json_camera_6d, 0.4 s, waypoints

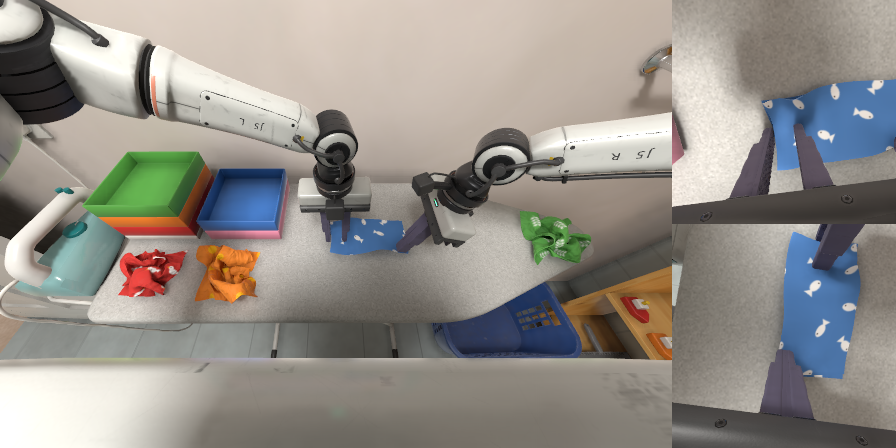R 154 50 511, -28 55 79, -1 -82 57, 0. L 1 27 531, 2 57 82, 100 -2 -1, 27. Base. Head 0 55. Camera 1343, 0 -58 -82
{"right": {"position": [0.154, 0.050, 0.511], "rotation": [-0.961, -0.153, -0.230, -0.006, -0.819, 0.573], "gripper": 0.000}, "left": {"position": [0.001, 0.027, 0.531], "rotation": [-0.008, -0.823, 0.569, 1.000, -0.017, -0.012], "gripper": 0.027}, "base": [0.000, 0.000, 0.000], "head": [0.001, 0.959]}

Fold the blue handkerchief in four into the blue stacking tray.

{"right": {"position": [0.154, 0.051, 0.513], "rotation": [-0.960, -0.155, -0.231, -0.007, -0.818, 0.576], "gripper": 0.000}, "left": {"position": [0.010, 0.029, 0.534], "rotation": [-0.008, -0.818, 0.575, 0.999, -0.024, -0.021], "gripper": 0.010}, "base": [0.000, 0.000, 0.000], "head": [-0.001, 0.958]}
